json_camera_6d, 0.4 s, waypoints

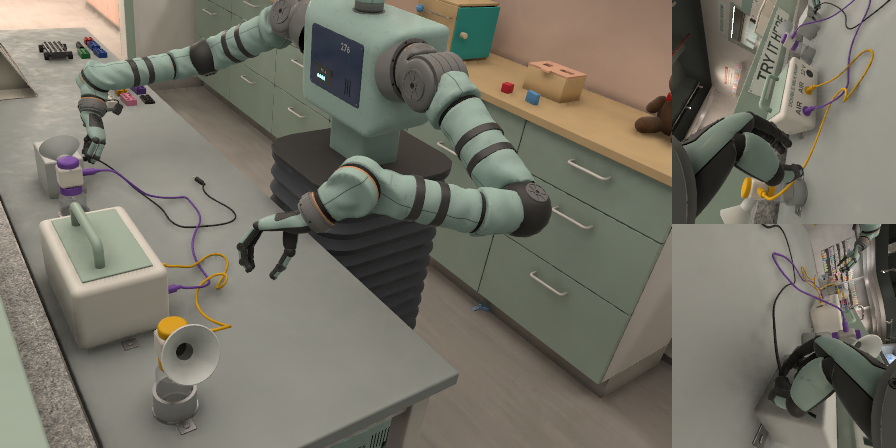R -596 -149 1451, -45 86 23, 56 47 -68, 0, tips 16 30 90, 17 46 91, 6 37 54. L -115 70 959, -32 91 24, 94 34 -4, 26, tips 12 -20 105, 18 -59 105, 4 -59 105. Base. Camera 708, 11 -86 -51
{"right": {"position": [-0.596, -0.149, 1.451], "rotation": [0.698, 0.180, 0.693, 0.556, 0.475, -0.682], "gripper": 0.000, "thumb": [0.016, 0.030, 0.090], "index": [0.017, 0.046, 0.091], "middle": [0.006, 0.037, 0.054]}, "left": {"position": [-0.115, 0.070, 0.959], "rotation": [0.124, -0.215, 0.969, 0.939, 0.342, -0.044], "gripper": 0.026, "thumb": [0.012, -0.020, 0.105], "index": [0.018, -0.059, 0.105], "middle": [0.004, -0.059, 0.105]}, "base": [0.000, 0.000, 0.000]}

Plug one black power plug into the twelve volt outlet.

{"right": {"position": [-0.582, -0.168, 1.449], "rotation": [0.699, 0.177, 0.693, 0.556, 0.474, -0.683], "gripper": 0.017, "thumb": [0.014, 0.019, 0.092], "index": [0.014, 0.060, 0.092], "middle": [0.006, 0.037, 0.062]}, "left": {"position": [-0.115, 0.070, 0.959], "rotation": [0.126, -0.213, 0.969, 0.938, 0.344, -0.046], "gripper": 0.026, "thumb": [0.012, -0.020, 0.105], "index": [0.018, -0.059, 0.105], "middle": [0.004, -0.059, 0.105]}, "base": [0.000, 0.000, -0.001]}
